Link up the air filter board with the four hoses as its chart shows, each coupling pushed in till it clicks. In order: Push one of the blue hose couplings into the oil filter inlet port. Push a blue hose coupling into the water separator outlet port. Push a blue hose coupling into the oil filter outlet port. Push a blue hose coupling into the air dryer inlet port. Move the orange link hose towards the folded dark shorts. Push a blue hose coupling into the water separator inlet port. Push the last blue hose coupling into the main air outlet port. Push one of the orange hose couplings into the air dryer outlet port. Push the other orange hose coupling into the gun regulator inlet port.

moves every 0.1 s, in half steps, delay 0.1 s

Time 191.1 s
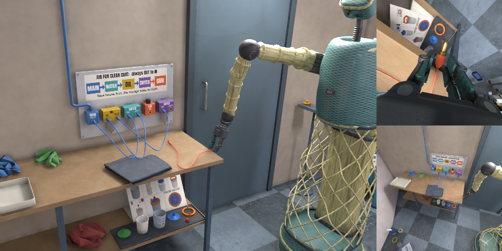C521 R550733769463591483573517434030e588569739

R500502500500500500469
R501500498
R501498498
R499496497
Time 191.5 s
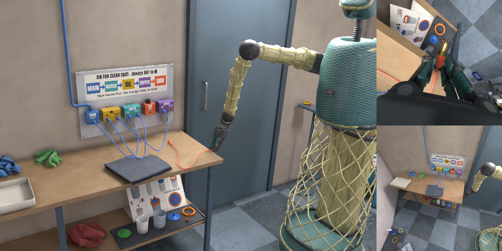C521 R550733769463591482573517434017e588569739

R499492497
R498484499501498498500
R498470499501498494500
R498458496501498491500
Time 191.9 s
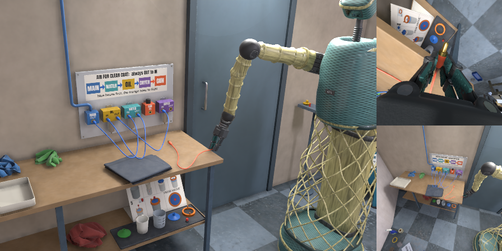C521 R549731768463591483574517435016e589567739

R499452495501498491500
R497454493501498491500
R497466493501498491500
R498478496
